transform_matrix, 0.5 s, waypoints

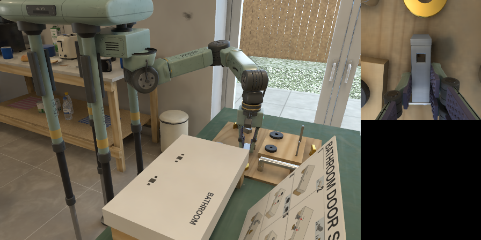R 666 -80 32, 0 0 -100, -100 1 0, 21. Base. Camera 710 -949 529, -29 86 -42, 95 32 -1
matrix: -0.011 -1.000 0.002 0.666 -1.000 0.011 0.001 -0.080 -0.001 -0.002 -1.000 0.032; gripper: 0.021
base: 0.000 0.000 0.000

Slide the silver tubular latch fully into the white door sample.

matrix: 0.058 -0.996 0.064 0.656 -0.998 -0.060 -0.019 -0.093 0.023 -0.063 -0.998 0.121; gripper: 0.009
